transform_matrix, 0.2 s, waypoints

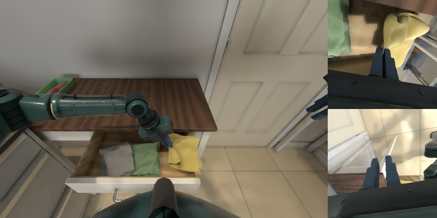R 368 -414 1039, 26 0 -97, -97 1 -26, 13. L 390 -18 850, -8 -47 -88, -1 -88 47, 3. Base. Head 0 42. Camera 113 0 1279, 74 0 -67, 0 -100 0
right matrix: -0.005 -0.967 0.256 0.368 -1.000 0.006 0.004 -0.414 -0.005 -0.256 -0.967 1.039; gripper: 0.013
left matrix: 0.997 -0.009 -0.078 0.390 -0.045 -0.883 -0.468 -0.018 -0.064 0.470 -0.880 0.850; gripper: 0.003
base: 0.000 0.000 0.000
head: 0.000 0.732

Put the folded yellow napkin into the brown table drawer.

left matrix: 0.997 -0.010 -0.078 0.389 -0.048 -0.861 -0.507 -0.008 -0.062 0.509 -0.858 0.838
